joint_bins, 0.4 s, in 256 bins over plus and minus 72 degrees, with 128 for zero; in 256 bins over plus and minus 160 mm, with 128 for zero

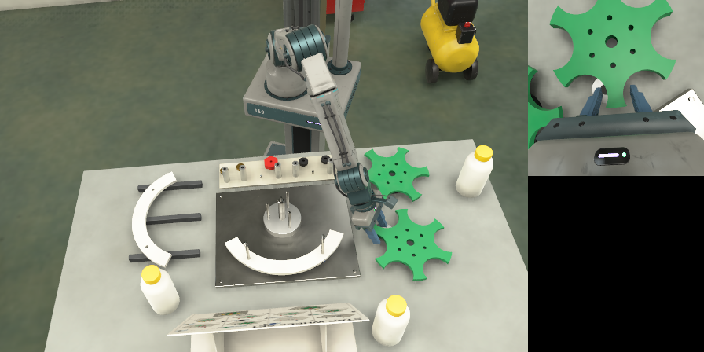R joints -27 48 13 93 23 25 -69, 522 428 16, 5 43 -90, 99 -12 0, 51. Torso joints 550. Base. Camera 1306 450 1259, -56 -26 -79, -34 94 -7

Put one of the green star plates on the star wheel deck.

126 128 126 128 132 128 125 118 128 128 128 128
